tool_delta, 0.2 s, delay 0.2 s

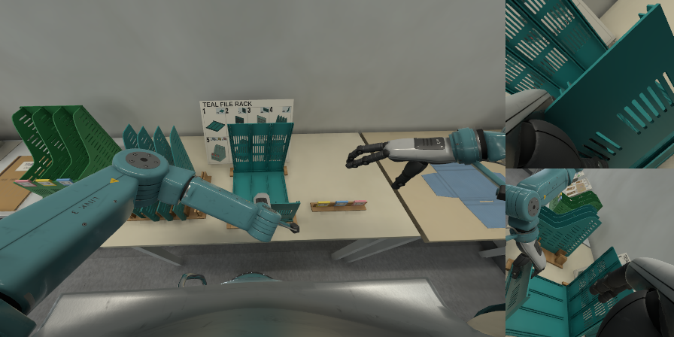R 298 341 240, -15 98 10, -88 -18 45, 96, tips 15 -12 123, 21 106 124, 4 106 125. L 35 590 239, 0 100 -2, 5 -2 -100, 0, tips 15 -39 124, 23 -51 125, 4 -52 126. Base. Camera 680, 0 80 60, 100 0 0

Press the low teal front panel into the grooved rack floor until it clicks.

R500500500 L501500512500501501500t502482493i497512494m500506497 B500500500
